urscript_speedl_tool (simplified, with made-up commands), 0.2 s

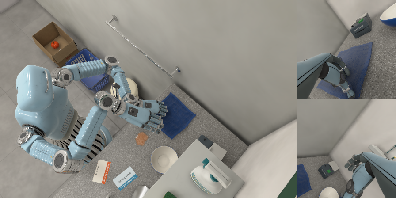R -31 1062 335, 0 100 0, 96 0 -27, 108, tips 16 23 126, 25 155 127, 7 155 127, -11 156 122, -28 156 103. L 22 1447 495, 0 100 0, -100 0 3, 50, tips 15 -55 128, 25 -121 127, 6 -122 127, -11 -124 122, -28 -126 106. Camera 2375, -2 92 38, 100 2 0

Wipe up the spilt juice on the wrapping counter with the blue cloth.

right: speedl(in_tool([0.000, 0.000, 0.000, 0.00, 0.00, 0.00]), a=5)
right: rq_move(0)
right: set_thumb([0.000, 0.000, 0.000])
right: set_index([0.000, 0.000, 0.000])
right: set_middle([0.000, 0.000, 0.000])
right: set_ring([0.000, 0.000, 0.000])
right: set_little([0.000, 0.000, 0.000])
left: speedl(in_tool([-0.002, 0.002, -0.008, 0.00, 0.00, 0.00]), a=5)
left: rq_move(160)
left: set_thumb([0.000, -0.030, 0.004])
left: set_index([0.000, 0.031, -0.001])
left: set_middle([0.000, 0.014, -0.001])
left: set_ring([0.000, 0.039, 0.000])
left: set_little([0.000, 0.039, 0.000])
